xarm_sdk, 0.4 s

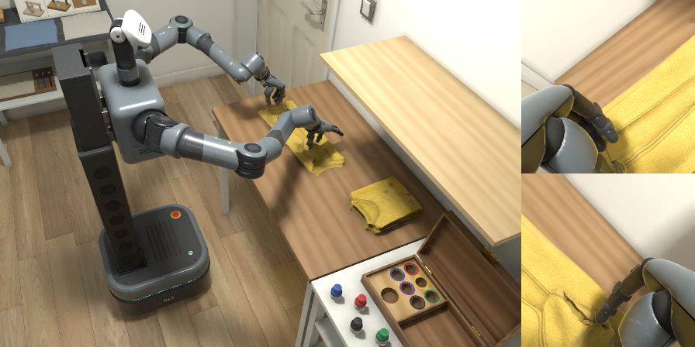R 695 -177 57, 2 0 -100, 97 24 2, 76, tips 14 8 123, 24 55 124, 6 146 108, -21 139 103. L 619 83 90, -8 -1 -100, -99 -7 8, 21, tips 17 -28 124, 25 -65 125, 6 -66 125, -14 -66 121. Base. Camera -90 -1329 1300, 29 63 -72, 92 -40 3
right.set_servo_cartesian([695.1, -176.6, 56.9, 179.0, 0.0, 104.1])
right.set_gripper_position(674)
right.move_thumb(13.9, 8.1, 123.5)
right.move_index(24.2, 55.4, 124.5)
right.move_middle(5.6, 146.1, 108.2)
right.move_ring(-21.3, 139.2, 102.6)
left.set_servo_cartesian([619.5, 82.9, 90.2, 175.4, -0.4, -86.0])
left.set_gripper_position(183)
left.move_thumb(17.0, -28.2, 123.5)
left.move_index(25.2, -65.2, 124.5)
left.move_middle(5.6, -65.6, 124.6)
left.move_ring(-14.3, -65.8, 121.1)
base.move(0.0, 0.0, 0.0)

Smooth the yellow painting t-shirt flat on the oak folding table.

right.set_servo_cartesian([696.5, -171.7, 51.5, 180.4, 0.2, 99.3])
right.set_gripper_position(680)
right.move_thumb(14.0, 8.0, 123.5)
right.move_index(24.8, 55.7, 125.0)
right.move_middle(5.6, 146.1, 108.3)
right.move_ring(-21.8, 139.0, 103.1)
left.set_gripper_position(185)
left.move_thumb(16.9, -28.3, 123.5)
left.move_index(25.3, -65.1, 124.5)
left.move_middle(5.6, -65.5, 124.2)
left.move_ring(-14.1, -65.9, 121.1)
